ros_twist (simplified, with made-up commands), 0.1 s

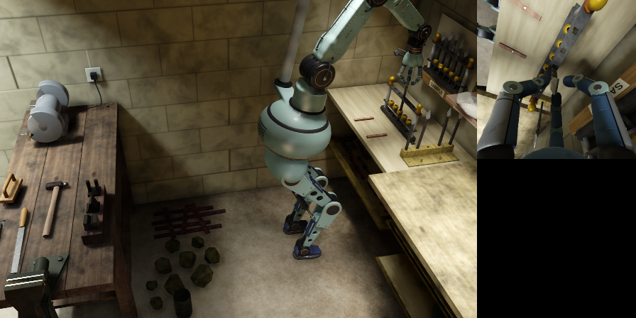R 465 70 949, 5 0 -100, 100 -1 5, 26, tips 0 -21 147, 18 10 146, -18 10 146. Base. Camera -709 -1612 1963, 16 77 -62, 98 -20 0

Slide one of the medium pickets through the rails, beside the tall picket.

twist: {linear: {x: -0.001, y: -0.001, z: 0.103}, angular: {x: 0.00, y: 0.00, z: 0.00}}
gripper: {position: 0.027}
thumb: {thumb_x: 0.000, thumb_y: 0.000, thumb_z: 0.000}
index: {index_x: 0.000, index_y: 0.000, index_z: 0.000}
middle: {middle_x: 0.000, middle_y: 0.000, middle_z: 0.000}
cmd_vel: {linear: {x: 0.000, y: 0.000}, angular: {z: 0.00}}
